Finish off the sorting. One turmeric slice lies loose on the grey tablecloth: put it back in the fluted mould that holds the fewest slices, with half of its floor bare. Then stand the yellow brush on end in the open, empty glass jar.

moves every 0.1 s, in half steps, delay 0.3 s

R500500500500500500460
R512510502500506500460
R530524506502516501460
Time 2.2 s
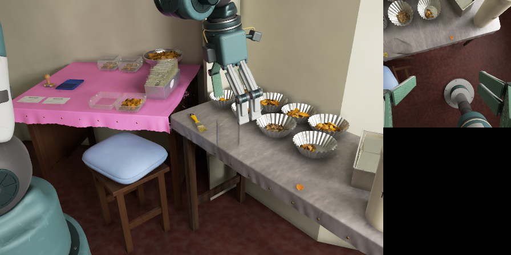C529 R523598457513599503536498407164e435422367

R543536511506526500500
R548540513507532498500
R548542513508534496460
R545540512510534497460
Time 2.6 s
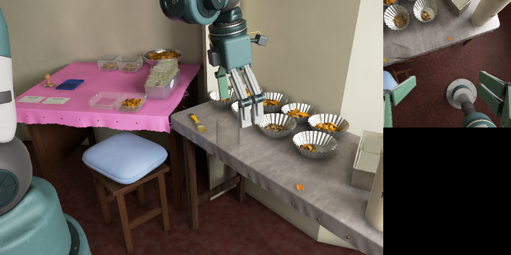C529 R528603459512599504525500403156e442423373

R541538510510534497460
R541538510509536499460
R539536510509536499460
R537534509509534499460
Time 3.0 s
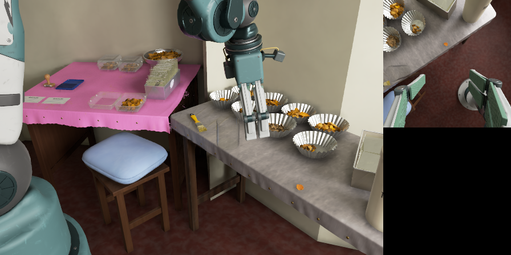C529 R539612461515599507498507400124e452427382

R535534508509534499460
R535534508506536500460
R533534508506536502460
R533536510507536505475
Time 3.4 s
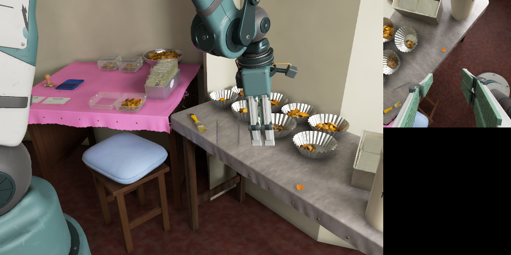C529 R546620464517598509474514404084e460430388

R533536508506536506500
R533536508504534508500
R531536507502534507500
R531536509502536507500
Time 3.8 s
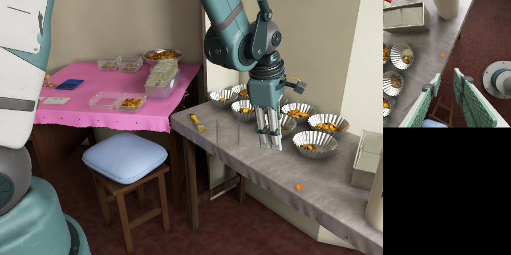C529 R554628466517598510447517417039e469435394

R531538509501536509500
R533538508500534511500
R533540508498534512500
R533542508496534511500
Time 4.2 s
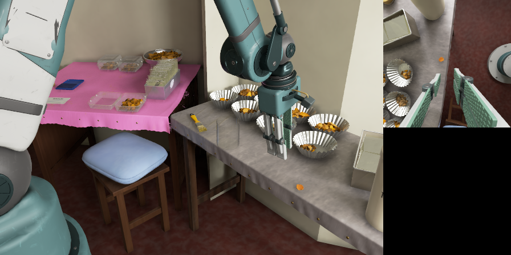C529 R561636467513599508425515435039e479441401

R533546510496534511500
R535548508495534513500
R535552508495532513500
R533554508496530511500
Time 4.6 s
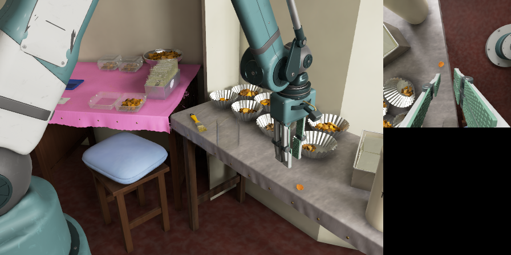C529 R568646469506600504410507457039e490450407

R526552505495522507500
R520548505497510503500
R509532503499504502500
R504514501
